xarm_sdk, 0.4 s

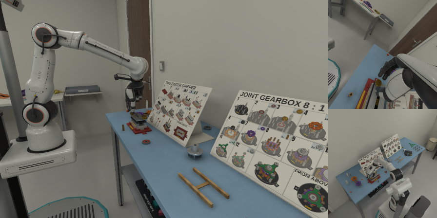R 515 10 108, -1 -1 -100, 10 100 -1, 34, tips 21 39 177, 34 94 178, 9 94 178, -15 57 94, -30 56 85. Base. Camera 232 -1001 387, 43 86 -26, 89 -45 -1
arm.set_servo_cartesian([515.5, 9.7, 108.0, -179.6, -0.3, 174.3])
arm.set_gripper_position(213)
arm.move_thumb(21.3, 38.7, 176.6)
arm.move_index(33.7, 94.3, 178.4)
arm.move_middle(9.2, 94.1, 177.7)
arm.move_ring(-14.5, 56.9, 93.9)
arm.move_little(-30.3, 55.7, 84.6)
base.move(0.0, 0.0, 0.0)

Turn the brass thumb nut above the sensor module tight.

arm.set_servo_cartesian([516.1, 8.8, 98.1, -179.6, -0.2, 174.3])
arm.set_gripper_position(211)
arm.move_thumb(21.2, 39.1, 176.8)
arm.move_index(33.8, 94.5, 178.2)
arm.move_middle(9.5, 93.9, 177.9)
arm.move_ring(-14.7, 57.0, 93.9)
arm.move_little(-29.9, 55.5, 84.9)
base.move(0.1, 0.0, 0.0)
